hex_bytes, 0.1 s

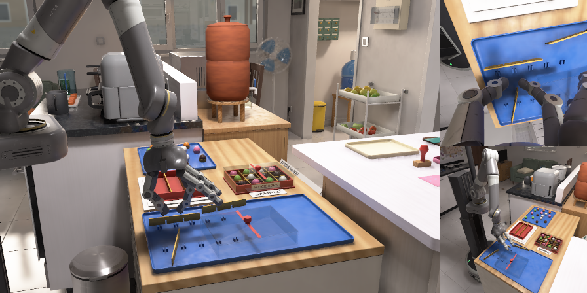R -133 467 1006, 9 100 1, 99 -9 6, 19, tips 0 -22 176, 30 124 157, 0 20 178, -30 124 157. Base. Camera 535, 0 29 96, 100 1 0

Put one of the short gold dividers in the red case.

6D782280A7E880783EE08800800800800800800800800800800800800800800800
